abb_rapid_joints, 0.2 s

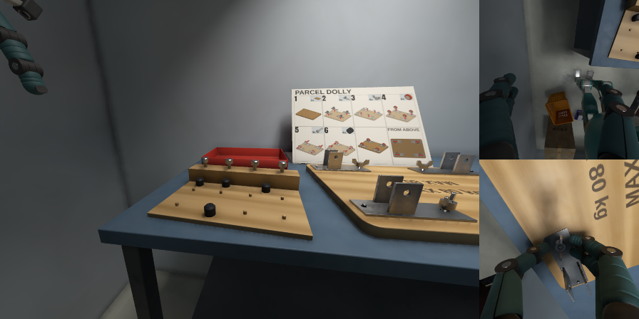R joints 94 104 -78 115 94 -72 53, 439 -420 42, 7 -4 -100, 94 -32 8, 31, tips 0 -24 146, 12 23 147, -12 24 147. L joints 102 110 -56 123 -65 98 -47, 368 362 199, 0 1 -100, 0 -100 -1, 126, tips 0 75 145, 12 -74 147, -12 -74 147. Torso joints 400. Base. Camera 190 12 156, 96 12 -25, 13 -99 0
T_ROB_R: MoveAbsJ [93.6,104.1,-78.3,114.9,94.5,-72.3,52.8], vmax, fine, tool0;
T_ROB_R: g_MoveTo 30.9;
T_ROB_R: Set_thumb [0.0,-24.5,145.6];
T_ROB_R: Set_index [11.5,23.2,146.9];
T_ROB_R: Set_middle [-11.5,24.0,147.1];
T_ROB_L: MoveAbsJ [102.4,109.9,-56.5,123.3,-65.2,97.9,-47.3], vmax, fine, tool0;
T_ROB_L: g_MoveTo 126.1;
T_ROB_L: Set_thumb [0.0,75.1,145.4];
T_ROB_L: Set_index [11.5,-74.0,146.6];
T_ROB_L: Set_middle [-11.5,-74.0,146.6];
Set_torso [399.7];
Set_base [0.0,0.0,0.0];

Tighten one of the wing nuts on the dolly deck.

T_ROB_R: g_MoveTo 32.9;
T_ROB_R: Set_thumb [0.0,-25.3,145.6];
T_ROB_R: Set_index [11.5,24.7,147.1];
T_ROB_R: Set_middle [-11.5,24.4,147.1];
Set_base [0.2,-0.2,0.0];
